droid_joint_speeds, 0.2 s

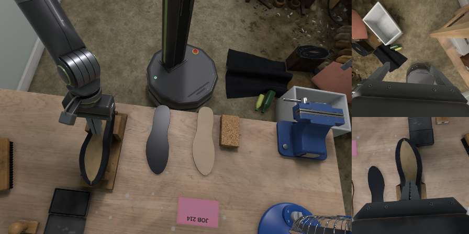R joints -33 83 94 -116 43 -127, 319 -673 132, 25 -25 -93, -71 -71 0, 2. L joints 44 8 52 10 -95 5, 641 232 76, 0 0 -100, 0 -100 0, 110. Torso joints 892. Camera 571 -645 729, -23 27 -94, 63 78 7

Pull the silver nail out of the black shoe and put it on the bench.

[-0.17, 0.23, 0.05, 0.14, -0.16, 0.10, 1.00, 0.00, 0.00, 0.01, 0.00, -0.01, 0.00, 0.00, 0.000]
